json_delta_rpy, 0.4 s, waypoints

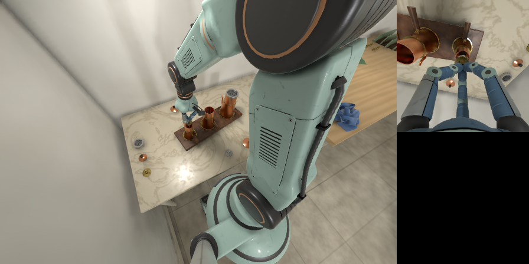R 400 64 187, -1 0 -100, 16 99 0, 2, tips 0 -9 146, 8 4 147, -8 4 147. Base. Camera 30 181 701, 47 -22 -86, -42 -91 0

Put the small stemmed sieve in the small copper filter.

{"arm": {"position": {"x": 1.3, "y": 0.1, "z": -3.3}, "rotation": {"roll": -0.1, "pitch": 0.2, "yaw": 0.0}, "grip": 0.00, "thumb": {"thumb_x": 0.0, "thumb_y": 4.5, "thumb_z": -2.2}, "index": {"index_x": -9.2, "index_y": -3.4, "index_z": -4.5}, "middle": {"middle_x": 9.0, "middle_y": -3.0, "middle_z": -4.0}}, "base": {"forward": 0.0, "left": -0.2, "turn_left": 0.0}}
